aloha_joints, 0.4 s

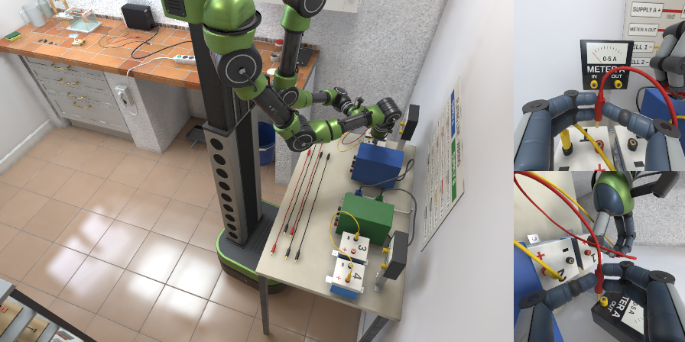R joints -45 25 72 11 -91 -51, 435 292 205, -13 78 -61, -6 61 79, 4, tips 0 -11 127, 12 11 130, -12 10 130. L joints 59 -17 88 84 -92 -22, 432 374 185, 100 9 -4, 8 -99 -8, 5, tips 0 11 126, 12 -11 130, -12 -11 130. Torso joints 836. Base. Camera 531 -876 1180, -34 56 -76, 87 48 -4
[1.029, -0.299, 1.532, 1.473, -1.610, -0.381, 0.04, 0.000, 0.011, 0.126, 0.012, -0.011, 0.130, -0.012, -0.011, 0.130, -0.790, 0.432, 1.265, 0.186, -1.588, -0.898, 0.03, 0.000, -0.011, 0.127, 0.012, 0.011, 0.130, -0.012, 0.010, 0.130, 0.836, 0.000, 0.000, 0.000]

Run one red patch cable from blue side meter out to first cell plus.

[0.939, -0.332, 1.415, 1.669, -1.385, -0.496, 0.00, 0.000, -0.003, 0.117, 0.012, 0.001, 0.123, -0.012, 0.001, 0.123, -0.812, 0.595, 0.903, 0.147, -1.331, -0.980, 0.00, 0.000, 0.003, 0.118, 0.012, -0.002, 0.123, -0.012, -0.003, 0.122, 0.836, 0.000, 0.000, 0.000]
